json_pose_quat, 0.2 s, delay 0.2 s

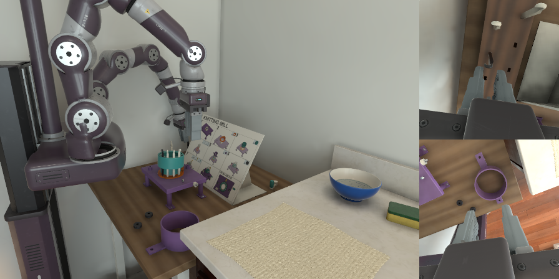R 330 -233 353, 0 0 -100, 1 -100 0, 36. L 492 403 116, 19 5 -98, 24 -97 0, 18. Base. Camera 84 -978 599, 35 88 -32, 93 -37 1
{"right": {"position": [0.330, -0.233, 0.353], "rotation": [0.002, -1.000, -0.003, 0.002], "gripper": 0.036}, "left": {"position": [0.492, 0.403, 0.116], "rotation": [0.014, -0.988, -0.119, -0.095], "gripper": 0.018}, "base": [0.000, 0.000, 0.000]}

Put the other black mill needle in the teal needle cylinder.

{"right": {"position": [0.329, -0.233, 0.353]}, "left": {"position": [0.499, 0.404, 0.081], "rotation": [0.014, -0.988, -0.119, -0.099]}}
